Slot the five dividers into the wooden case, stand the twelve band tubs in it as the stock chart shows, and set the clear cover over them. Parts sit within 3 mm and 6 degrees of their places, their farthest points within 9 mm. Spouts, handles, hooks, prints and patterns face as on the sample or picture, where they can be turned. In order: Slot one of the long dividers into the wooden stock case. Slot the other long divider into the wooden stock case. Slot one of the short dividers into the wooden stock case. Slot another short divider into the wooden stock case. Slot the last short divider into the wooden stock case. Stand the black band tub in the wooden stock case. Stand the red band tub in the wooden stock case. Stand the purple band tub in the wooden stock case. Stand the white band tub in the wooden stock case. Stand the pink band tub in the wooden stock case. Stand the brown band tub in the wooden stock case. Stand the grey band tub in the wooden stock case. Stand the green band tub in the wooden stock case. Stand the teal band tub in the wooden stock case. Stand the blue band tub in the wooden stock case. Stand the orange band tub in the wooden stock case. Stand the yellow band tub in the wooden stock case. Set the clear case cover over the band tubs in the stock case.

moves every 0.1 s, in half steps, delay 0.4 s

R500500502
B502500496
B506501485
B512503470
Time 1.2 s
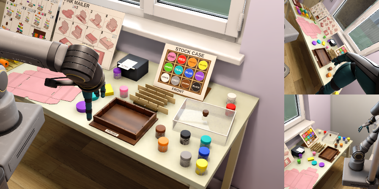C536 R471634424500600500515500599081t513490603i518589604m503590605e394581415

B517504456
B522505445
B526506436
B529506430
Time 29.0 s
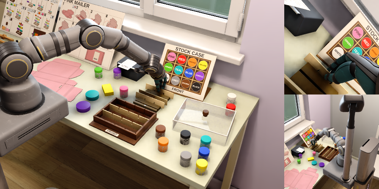C536 R524718566500600500554500584002t512532605i517546606m504547606e456625512

R479414454500536500500
R465420428500556500500t501510496m500497498
R455446409500570500500i500493497m500496498
R451476399500578498500
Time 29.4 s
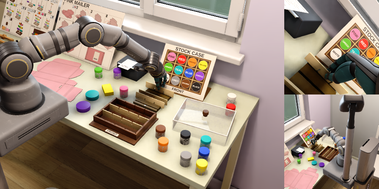C536 R524714566500600500556500583000t513533604i517545605m504546605e456622512

R449494395502582496500
R447500395502582496500e485452450
R445502395500582496500e482462468
R447502395498582496500
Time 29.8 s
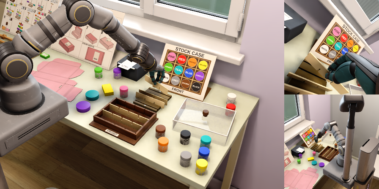C536 R518701553501600500581499559000t512534604i517545605m504546605e450602508

R449504397498584494500
R451510397498582494500
R453520401498578496500
R461530419498566498500
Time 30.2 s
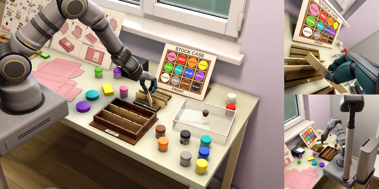C536 R508701534504600501599496511000t512534604i518545605m504546605e446592500

R473538444498546500500
R488536470498526500500
R496522488
hold
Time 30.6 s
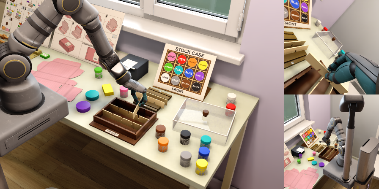C536 R500703516507600498592493462000t512534604i518545605m504546605e443589500

hold
hold
R500504500500502502500
R500506500498506502500
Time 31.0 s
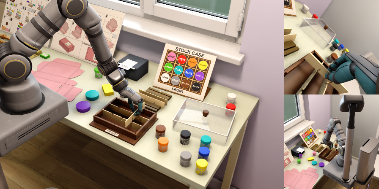C536 R497708510506600496585492448000t512534604i518545605m504546605e446592501

R500508500
R500506500
R500508500
R500508500
R500508500
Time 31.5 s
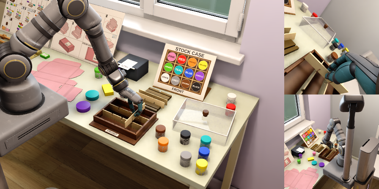C536 R497709510505600495584493446000t512534604i518545605m504546605e446593501

R500508500
hold
hold
hold
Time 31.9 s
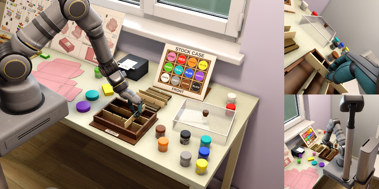C536 R497710510505600495584493446000t512534604i518545605m504546605e447594502

R502510500t501513496i499492497
R502516500t503521491i499486494m500493497
R500524500t504527486i499482491m501491495
R500524500
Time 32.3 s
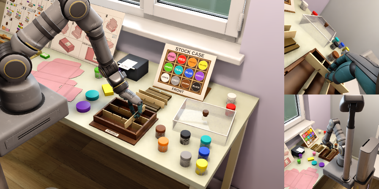C536 R497711510506600495584493446000t512534604i518545605m504546605e447595502

R500528498
R500534498m499491496
R500534498
R500528498
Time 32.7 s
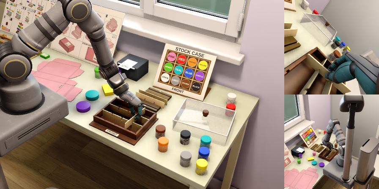C536 R497713511506600495584492446000t513535604i517544605m504545604e449597503

R500520498
hold
hold
R500508500t502520491i500486494m501493497
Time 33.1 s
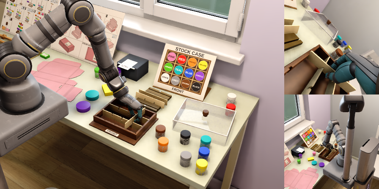C536 R497717510506600495584492446000t512535604i516544605m503545604e450599504

R500502500t501507498i500495498m501498499
Rt500499500i499500500m500501500
R502502500t500499500i497501500
Rt500499500i499502500m499502500
R500498498502500500500t500498500i499502500m500502500
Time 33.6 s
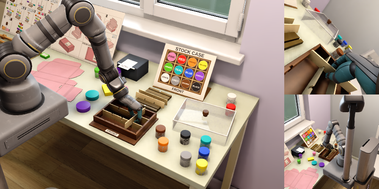C536 R497718510506600495584492446000t513535604i518545605m503545605e450600505

R502486498506498506500t500497499i499504499m500504499
R502474498510496512500i499503499m500502499
R502466500510498512500t500497500i500502500m500502500
R500462498i501501501
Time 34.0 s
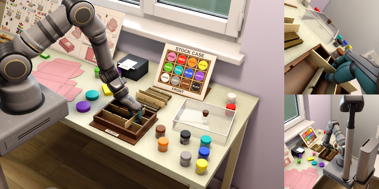C536 R497718510505600495584493446002t512533604i517547605m502547605e450600505

R492460486502500502500t500498501i502501501m501501501
R484462470
R477470458
R475478456
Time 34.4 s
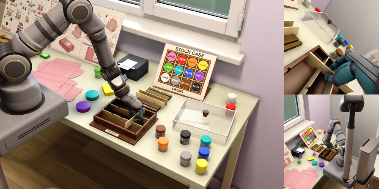C536 R497714510500600500585500447008t512530604i516550605m502550604e449596501

R480488464e490482480
R486496476e496490484
R494500488
hold
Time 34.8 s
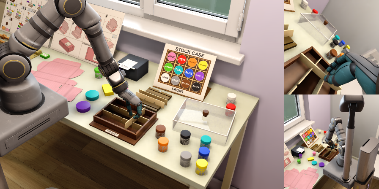C536 R495708506500600501585501447011t512528605i517551606m503551605e445590498

hold
R500500500
hold
Rt501503500i500496500m500498500
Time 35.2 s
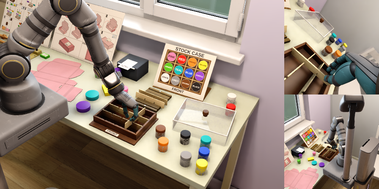C536 R492706501500600501585501447011t512528605i518551606m503551605e443587495

Rt501506500i500494500m500496500
Ri500494500m500496500
Rt500505500i500494499m500495500
Rt500505500m500495500
Ri500497500m500495500
Rt500505498i500496499m500499499
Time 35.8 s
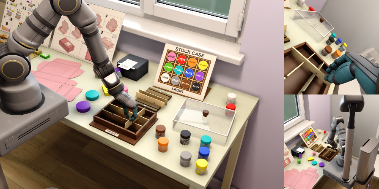C536 R492706501499600500585501447004t513531605i518547606m503549605e443587495

Rt501514494i499489496m500497498
Rt501507497i499494498m500499499
Rt501504499i499496499m500499500
hold
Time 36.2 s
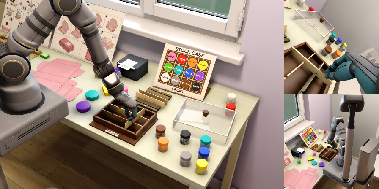C536 R492706501499600500585501447000t513535605i518544606m503543605e443587495

R498504504
R496506506i500497499
R496510508498500498500t501504499
R498510504
R500510502i500498499
R502510500t501503498
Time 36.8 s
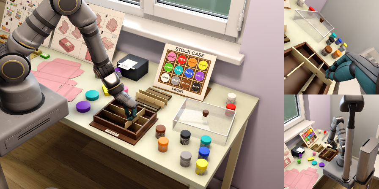C536 R491706501499600500585501447000t512536605i517543606m503543605e443587495

R500512500m500501501
R500514502t501505498
R500514502
R502514502
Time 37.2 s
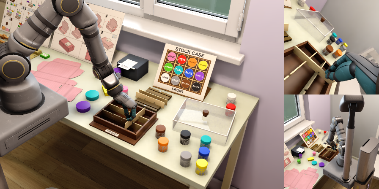C536 R491708502500600499585499447000t512535605i518542605m503542604e444588496

R502512500
hold
R500504500t501505498i501500500
hold
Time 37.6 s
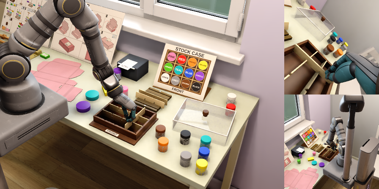C536 R491710502500600499585499447000t512534604i518540605m503541604e445590496

hold
hold
R500494502500498502500i500501500
R502490504502498502500
R512488518t500504499
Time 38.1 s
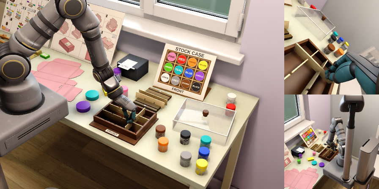C536 R491711502501600500585499447000t512535604i519540605m503542604e446591497

R524494532
R531500540
R526506536
R516508524
R508510512
